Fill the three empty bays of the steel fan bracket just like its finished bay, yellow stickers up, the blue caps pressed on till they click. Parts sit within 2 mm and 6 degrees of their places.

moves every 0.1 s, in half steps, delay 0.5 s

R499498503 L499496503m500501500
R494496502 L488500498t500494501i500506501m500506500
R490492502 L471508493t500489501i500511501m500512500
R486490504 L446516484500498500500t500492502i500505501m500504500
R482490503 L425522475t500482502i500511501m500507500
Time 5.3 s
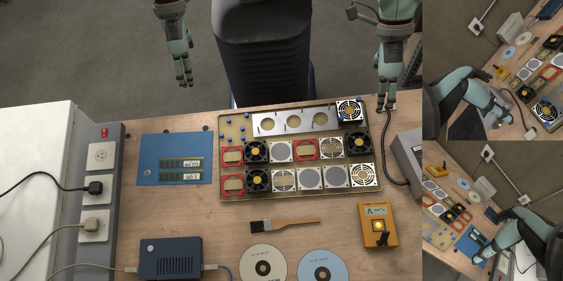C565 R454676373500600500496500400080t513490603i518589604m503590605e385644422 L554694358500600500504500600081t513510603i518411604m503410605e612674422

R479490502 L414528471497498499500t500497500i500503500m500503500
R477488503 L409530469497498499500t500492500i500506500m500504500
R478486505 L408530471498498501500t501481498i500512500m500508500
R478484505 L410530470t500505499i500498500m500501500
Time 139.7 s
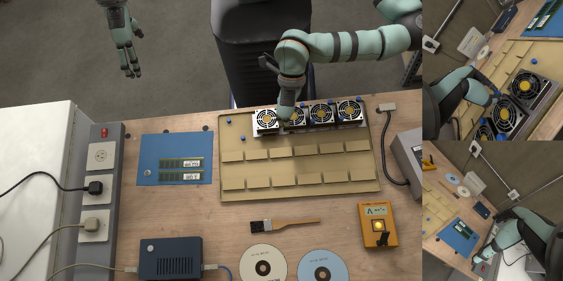C565 R429663374500600500496500400080t513490603i518589604m503590605e373645438 L503736361500600499521501598002t513471604i513451605m506463555e581705398

hold
hold
hold
Lt500497499i501503499
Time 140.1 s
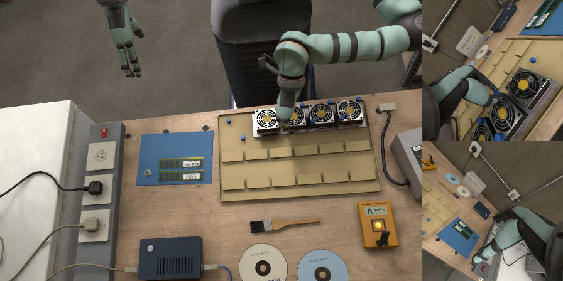C565 R429663374500600500496500400080t513490603i518589604m503590605e373645438 L503737361500600500521500598002t513471604i513451605m506463555e581706398

Lt500501500i500501500
Li500499500
Lt500502500i499498500
Lt500502500
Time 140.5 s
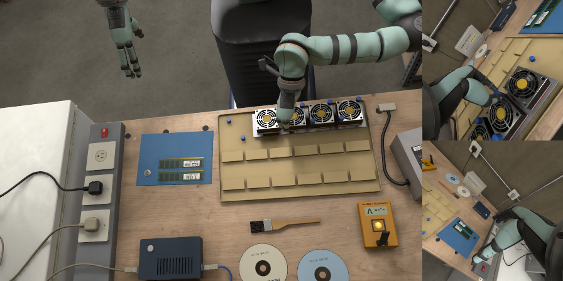C565 R429663374500600500496500400080t513490603i518589604m503590605e373645438 L503738361500600500521500598001t513471604i513451605m506463555e580706398

Li500498500
hold
Li500498500m500500502
L501492502t500501500
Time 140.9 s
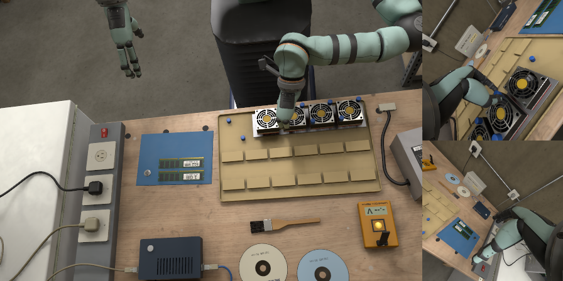C565 R429663374500600500496500400080t513490603i518589604m503590605e373645438 L503738361500600500521500598003t513472604i513450606m506463555e580706398

L503482501m500500506
L503476501
L502478499
L500484494
L497492482m500500502
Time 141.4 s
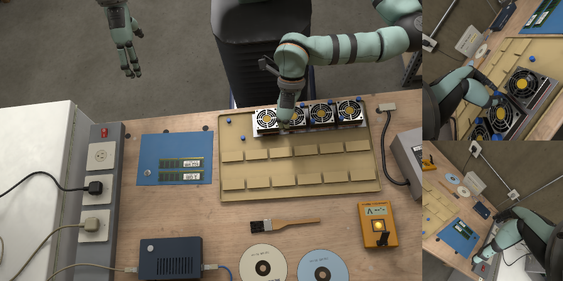C565 R429663374500600500496500400080t513490603i518589604m503590605e373645438 L503738361500600500521500598006t513474604i513447605m506463555e580706398

L497500482
L499506492
L500510500
L501510502
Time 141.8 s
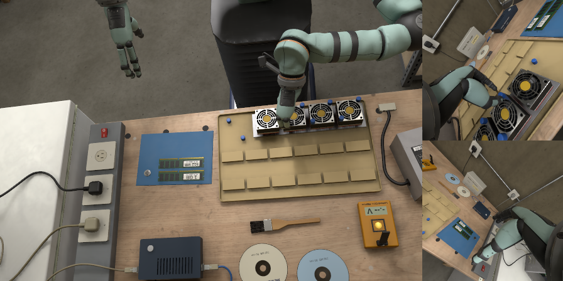C565 R429663374500600500496500400080t513490603i518589604m503590605e373645438 L503735361500600500521500598007t513475604i513446605m506463560e581704398

L501508502
L503508501
L503502501
L503488501
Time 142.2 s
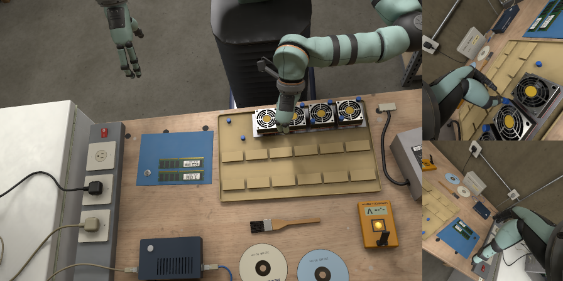C565 R429663374500600500496500400080t513490603i518589604m503590605e373645438 L502735358500600500521500598007t513475604i513446605m506463562e579704397

L503482501t500502501
Lt500501501
hold
hold
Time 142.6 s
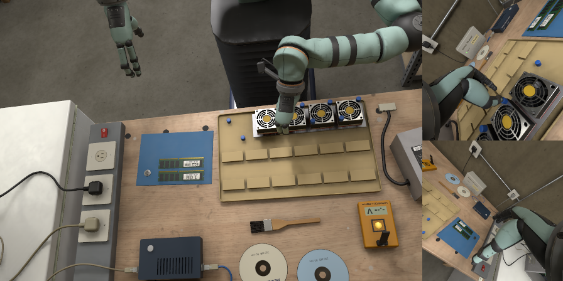C565 R429663374500600500496500400080t513490603i518589604m503590605e373645438 L502736358500600500521500598007t513474604i513446605m506463562e579705397

hold
L479498502
L453498502
L426498505
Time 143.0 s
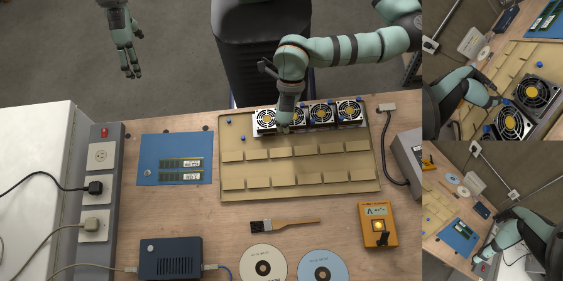C565 R429663374500600500496500400080t513490603i518589604m503590605e373645438 L502734357500600500521500598008t512476605i513446605m506463562e579704397

L407500506
L403514506
L414528506
L444540506499502503500
